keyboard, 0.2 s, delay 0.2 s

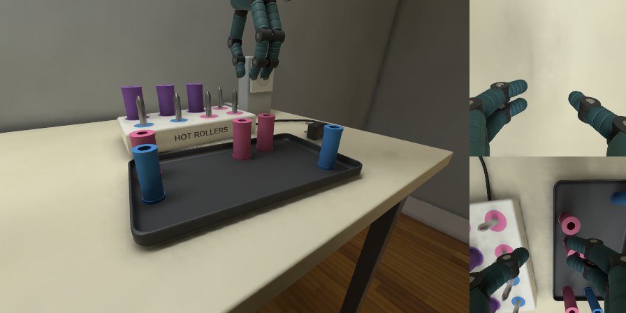R 26 2 376, 0 100 0, 48 0 -87, 42, tips 0 -30 146, 12 29 147, -12 29 147. L -421 -7 62, 2 100 1, -54 0 84, 46, tips 0 32 146, 12 -31 147, -12 -31 147. Base. Head -33 24. Camera 943, 0 41 91, 100 0 0

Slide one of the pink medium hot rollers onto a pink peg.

R> d5 f22 s6 x1
